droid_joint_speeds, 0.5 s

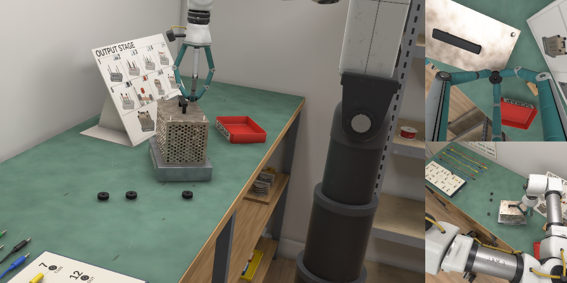R joints 47 68 -57 100 -107 85 -85, 458 -359 174, 0 0 -100, 39 -92 0, 19, tips 0 -16 197, 13 6 197, -14 10 198. Torso joints 541. Base. Camera 8 906 560, 27 -89 -36, -94 -32 9

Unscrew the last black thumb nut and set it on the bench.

[0.06, 0.01, -0.08, 0.00, 0.01, -0.03, -1.80, 0.98, 0.000, -0.015, 0.005, 0.017, 0.007, 0.008, -0.017, 0.018, 0.010, 0.000, 0.000, 0.000, 0.000]
